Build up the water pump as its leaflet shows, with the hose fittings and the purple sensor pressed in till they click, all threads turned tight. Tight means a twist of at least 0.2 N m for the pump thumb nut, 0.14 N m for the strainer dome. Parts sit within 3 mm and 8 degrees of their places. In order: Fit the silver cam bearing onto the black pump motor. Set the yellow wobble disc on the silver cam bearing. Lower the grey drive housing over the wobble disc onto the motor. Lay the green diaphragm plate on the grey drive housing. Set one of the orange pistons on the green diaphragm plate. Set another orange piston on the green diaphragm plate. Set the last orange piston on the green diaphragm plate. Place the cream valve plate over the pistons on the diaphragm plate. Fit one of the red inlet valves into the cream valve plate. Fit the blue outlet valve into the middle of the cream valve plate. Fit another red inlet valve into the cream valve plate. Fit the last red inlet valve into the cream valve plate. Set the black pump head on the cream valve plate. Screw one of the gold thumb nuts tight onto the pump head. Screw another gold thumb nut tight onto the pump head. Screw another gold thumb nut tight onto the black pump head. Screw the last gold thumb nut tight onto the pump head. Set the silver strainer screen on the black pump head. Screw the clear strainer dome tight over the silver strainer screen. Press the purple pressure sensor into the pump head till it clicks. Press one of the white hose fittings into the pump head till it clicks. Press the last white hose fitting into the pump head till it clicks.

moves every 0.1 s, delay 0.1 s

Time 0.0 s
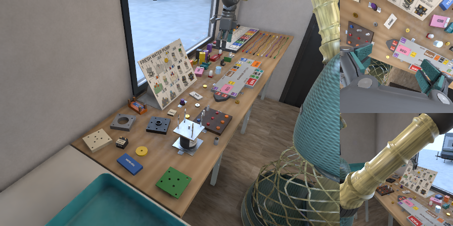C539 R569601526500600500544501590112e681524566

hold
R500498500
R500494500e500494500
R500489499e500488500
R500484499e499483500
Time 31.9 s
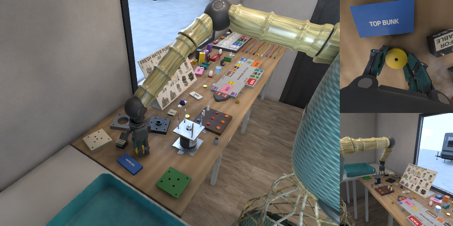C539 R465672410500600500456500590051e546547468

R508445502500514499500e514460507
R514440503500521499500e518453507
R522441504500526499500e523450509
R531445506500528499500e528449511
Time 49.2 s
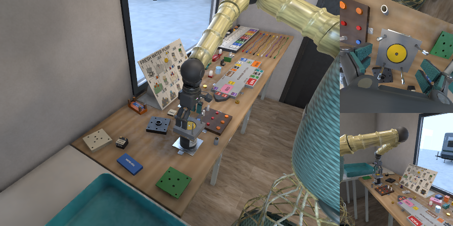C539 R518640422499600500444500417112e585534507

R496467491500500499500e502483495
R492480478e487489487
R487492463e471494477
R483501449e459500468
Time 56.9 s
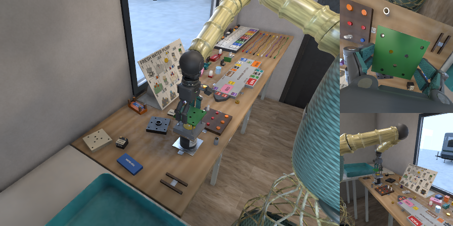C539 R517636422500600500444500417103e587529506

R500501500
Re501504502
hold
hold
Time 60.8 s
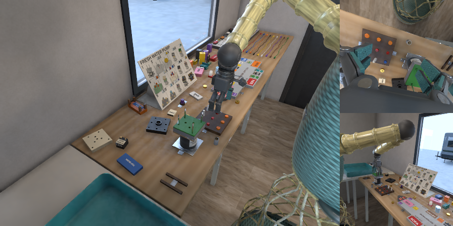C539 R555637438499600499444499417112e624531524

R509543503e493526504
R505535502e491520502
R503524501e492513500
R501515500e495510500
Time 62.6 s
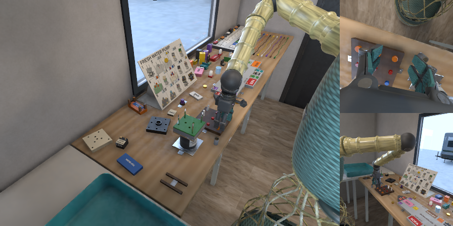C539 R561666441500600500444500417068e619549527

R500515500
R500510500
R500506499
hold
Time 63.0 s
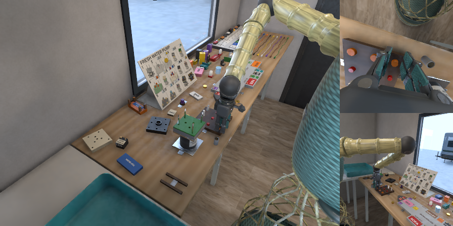C539 R561672441500600500444500417033e618552527

R500500500
hold
hold
hold
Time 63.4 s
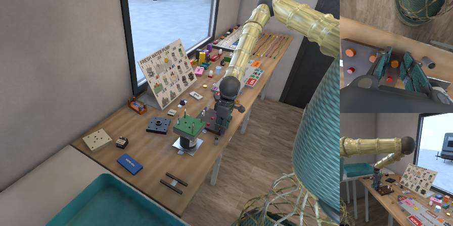C539 R561672441500600500444500417033e618552527

R500500499501500500477
hold
R500500500500500500500
hold
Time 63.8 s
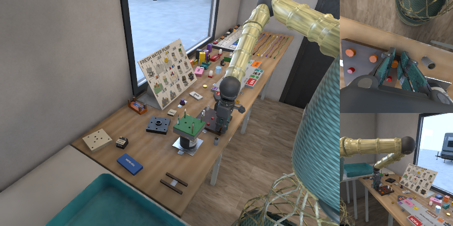C539 R561672441500600500444500417017e617552527

R500497500
R500491499
R499481499e507490501
R499468499e511481501
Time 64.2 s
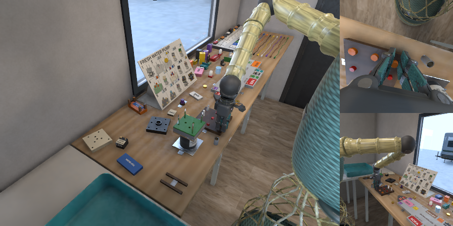C539 R561669441500600500444500417017e618551527

R497456499e512472499
R493447497e512468497
R488443494e507467494
R481443491e499466491
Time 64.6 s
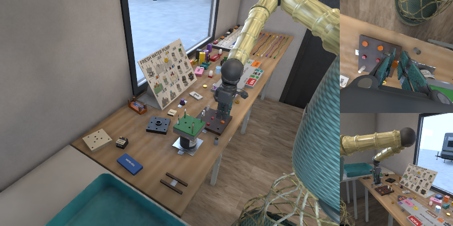C539 R558646440499600500444500417017e624536526

R472449488e487468487
R463458483e473474483
R454469479e461480480
R448481476e453487477
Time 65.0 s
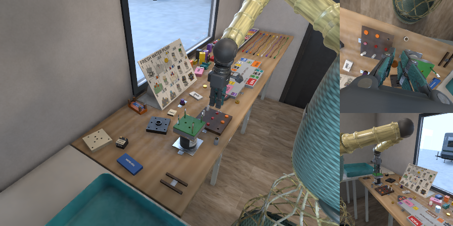C539 R546628434500600500444500417017e618526521

R447491476e451495476
R450499477e453501476
R460508482e461505480
R472516487e471510486
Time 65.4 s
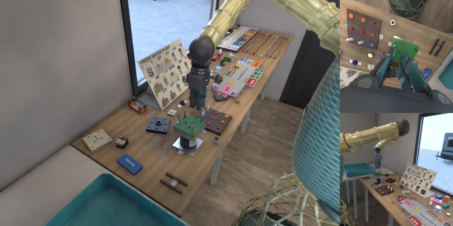C539 R522625423501600500444501417017e593524508

R484524493500500501500e479514492
R494531497e485517497
R499531499e490517500
R501524500e494513500
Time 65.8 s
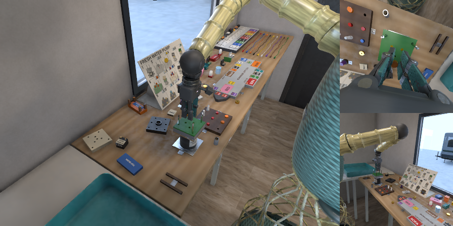C539 R518637421500600500444500417017e586530506

R501515500e496507499
R501507500e498504500
R500503500
hold
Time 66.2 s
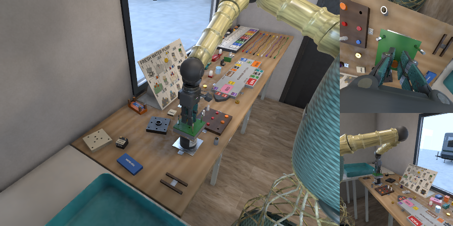C539 R518642421500600500444500417017e585532506

hold
R501500500
hold
hold
hold
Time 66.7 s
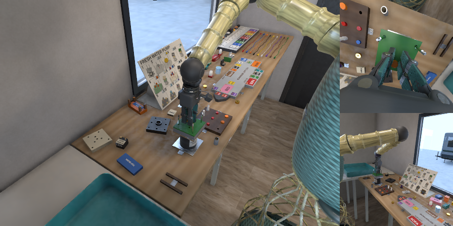C539 R518642421500600500444500417017e585533506

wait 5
R501501500
R501503500
R500504500
R499504499
R500503499
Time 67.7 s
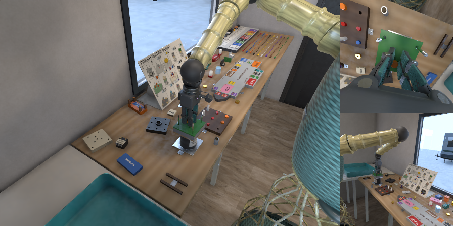C539 R518643421500600500444500417017e584533506

R500503499
R500503500
hold
hold
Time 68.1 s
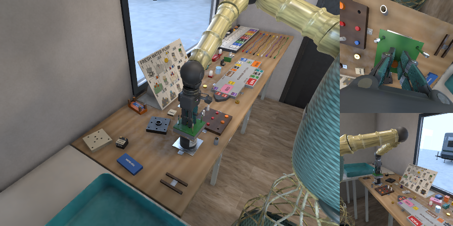C539 R518644421500600500444500417017e584534506

R500500500
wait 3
R500500499500500500510
R500500499500500500508
hold
R500500500
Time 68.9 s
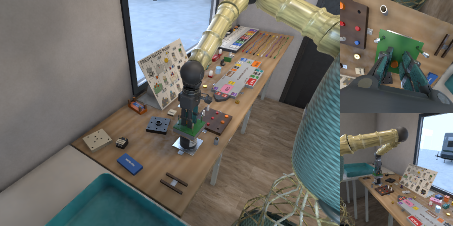C539 R518644421500600500444500417027e584534506

hold
hold
R500497500
R500489500
R500478499
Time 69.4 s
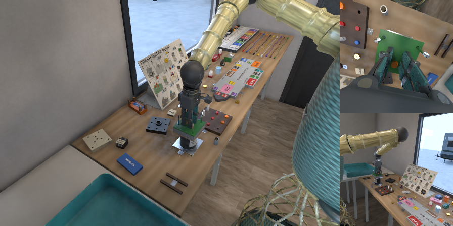C539 R518644421500600500444500417026e585532506

R500465499e511481501
R502460502e515481503
R507466507e519484506
R517478514e526490512
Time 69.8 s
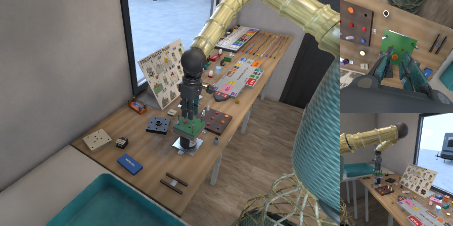C539 R519628422500600500444500417026e591524507

R532492525e539497521
R542504534e548503526
R546514537e551511527
R545522536e551516526
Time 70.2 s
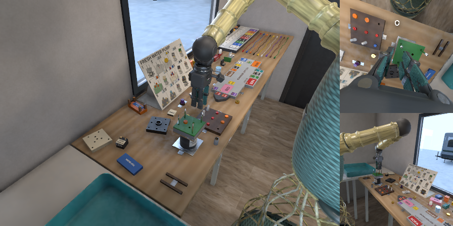C539 R531626432500600500444500417026e605524515

R543530534e548521523
R540535531e543523519
R537540529e540525517
R532544526e531527513
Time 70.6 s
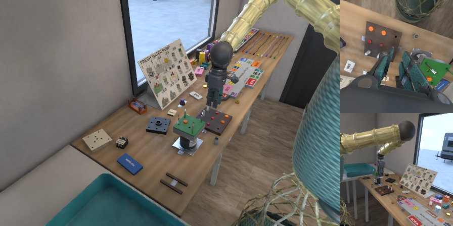C539 R550638447500600500444500417026e627533526

R525549519e519528510
R516548512e507526507
R509542506e496522503
R504533502e491516501
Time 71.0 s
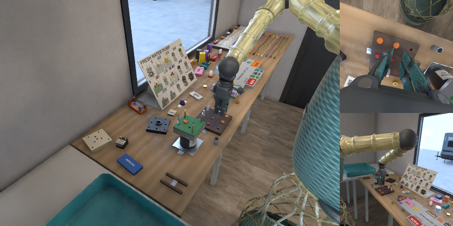C539 R561659457500600500444500417026e636545530

R501523500e492514500
R500515500
R500508500
R500504499
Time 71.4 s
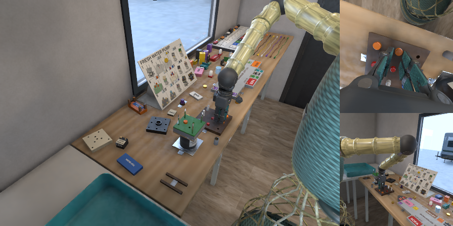C539 R562671457500600500444500417026e634551531

hold
hold
hold
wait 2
R499500499
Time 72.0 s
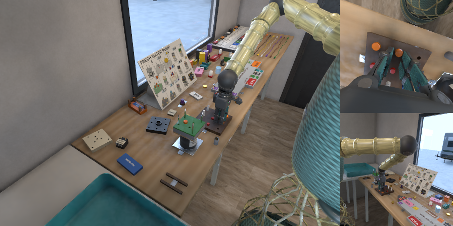C539 R562672457500600500444500417026e633552531

R499500498
hold
hold
hold
R500500500500500500485
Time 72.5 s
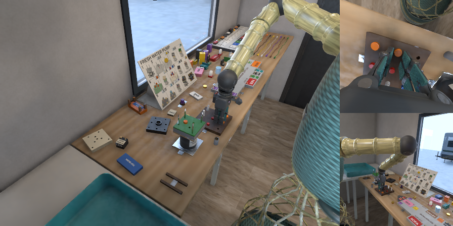C539 R562672457500600500444500417026e632552531

hold
hold
hold
R500497499
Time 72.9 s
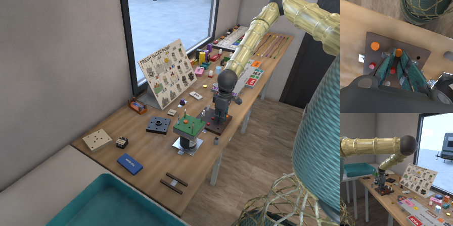C539 R562672457500600500444500417017e632552531

R500492499
R500481499500502500500
R499469499500505500500e512486500
R497461497500515500500e512484499
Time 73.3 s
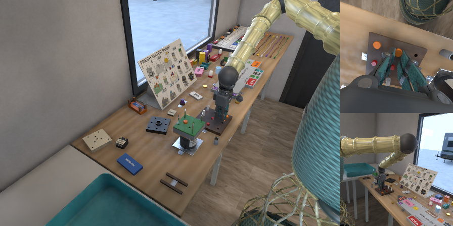C539 R562666457500600500442500419017e634549531

R494458494500530499500e508482499
R490459491500540499500e500482497
R486462488500544500500e493483495
R484466486500545500500e486484493
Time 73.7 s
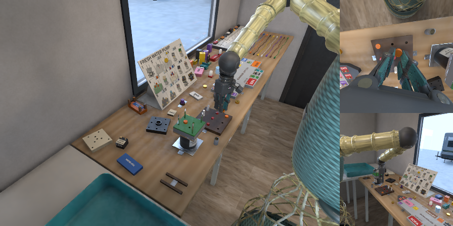C539 R558646453500600500407500463017e637540529

R483469484500545499500e481483492
R480472481500546499500e476482491
R478474480501546500500e473482489
R477477478501546500500e470483487
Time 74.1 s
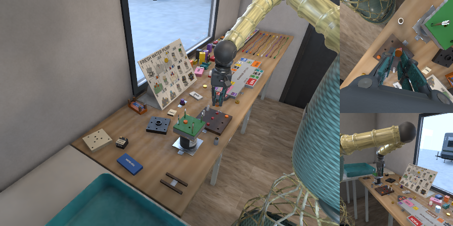C539 R551634446500600500403500523017e630534527

R476479477500546500500e470483486
R474482476500546501500e468480483
R473487475500545501500e466482482
R473492474500541500500e464488481
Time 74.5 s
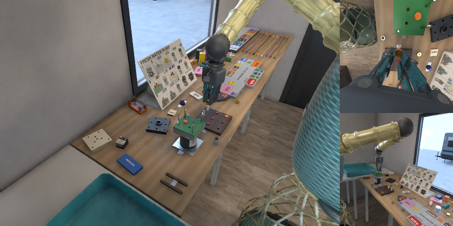C539 R538625434500600501448500585017e612523518

R474497475500535500500e465490480
R477506478500526501500e468495482
R482515482500516501500e472503487
R489524489499508500500e477511492
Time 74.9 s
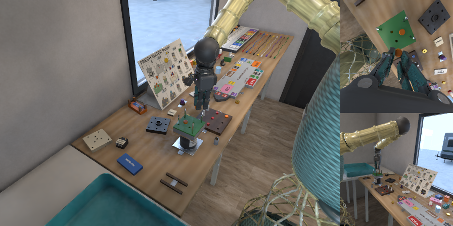C539 R528627424500600501486499599017e597521509

R496532496e484516498
R500531499e489517500
R501523500500500501500e493514500
R500514500e496508500
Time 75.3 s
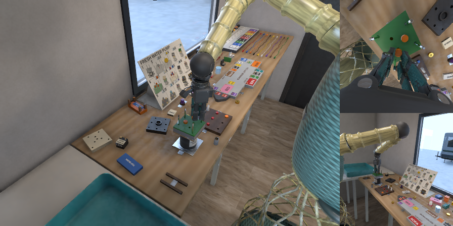C539 R527639423501600500488500599017e592527509

R501507499e497504499
R500503500e499502500
R500501500
hold
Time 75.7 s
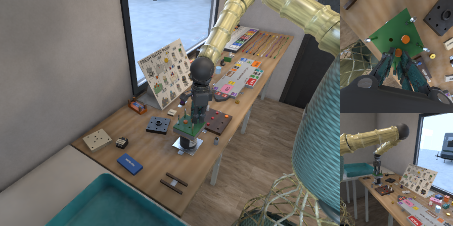C539 R527642423500600500488500599017e591529509

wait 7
R500500500
R500500501
R500502501
R500504500
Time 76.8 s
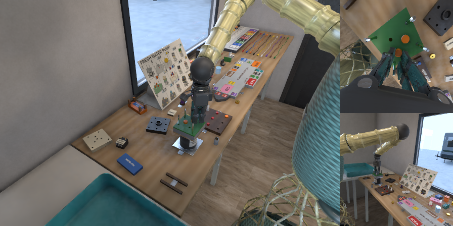C539 R527642424500600500488500599017e591529509

R500504500
R500504500
R501504500
hold
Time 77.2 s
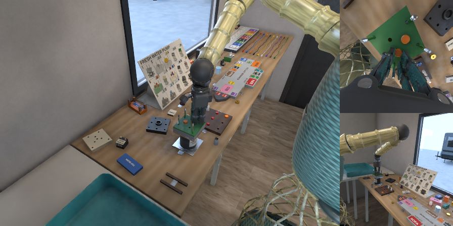C539 R527644424500600500488500599017e590530509

hold
R500500499500500500510
hold
hold
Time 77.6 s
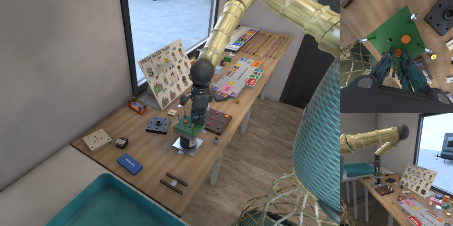C539 R527644424500600500488500599022e590530509

hold
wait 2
R500498500
R500492500
R500483500e506492501
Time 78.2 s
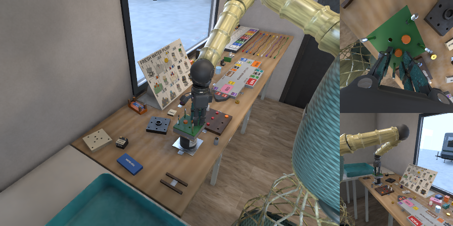C539 R527644424500600500488500599028e590530509

R500470500e510485500
R500461500e514481501
R504464503500499500500e518482503
R510473508500496500500e521488506
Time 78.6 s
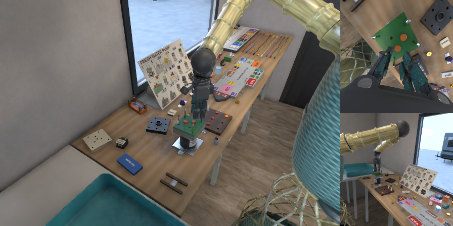C539 R527632424500600500488500599028e595524509

R521487517500489499500e530498515
R532500526500480499500e539506521
R539511532500470500500e547514525
R542518534500461500500e551519526
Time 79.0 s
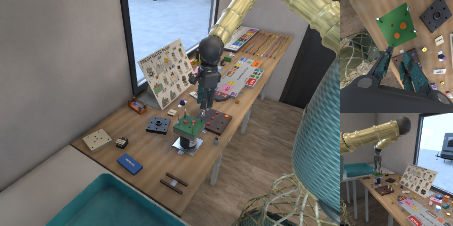C539 R536625431500600500471500596028e608522515

R542524533500457500500e551523524
R541527532500456500500e550526520
R540530532500456499500e550525517
R539531531501456499500e549524514
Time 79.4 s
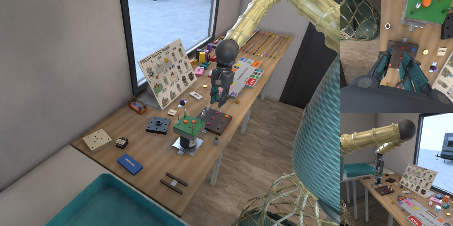C539 R555635446500600500420500560028e632532527

R534534527501458500500e542523510
R528537521500462500500e533521508
R520539515500469500500e518519505
R513539510501477500500e505516504
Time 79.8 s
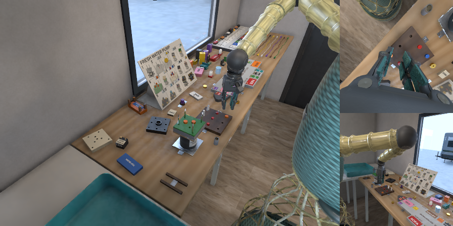C539 R570651459500600499400500502028e651543532

R507535506501487500500e496517502
R503530502500494500500
R501523500
R500515499
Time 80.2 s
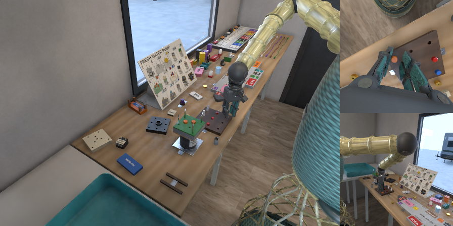C539 R574668462500600500403500478028e649551533

R500508499
R500504499
R500502500
hold
